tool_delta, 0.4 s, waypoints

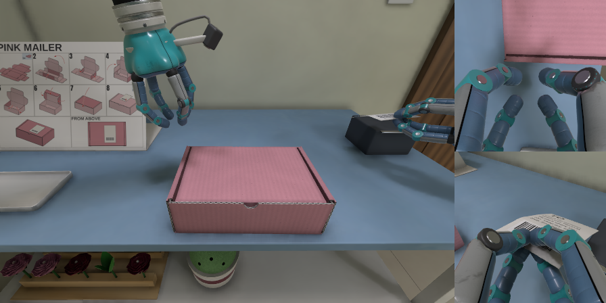R 351 145 363, -63 20 75, 63 70 35, 1, tips 0 -7 122, 7 0 122, 0 7 122, -8 0 122. L -91 122 313, 14 99 9, 70 -4 -71, 26, tips 0 20 123, 19 0 123, 0 -19 123, -20 0 123. Base. Head 0 32. Camera 287, 0 53 85, 100 0 0

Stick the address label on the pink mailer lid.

R403376550498500500499t500503498i494499497m501494497r505499497 L500500500500500500499t500500500i500500500m500500500r499500499 B500500500
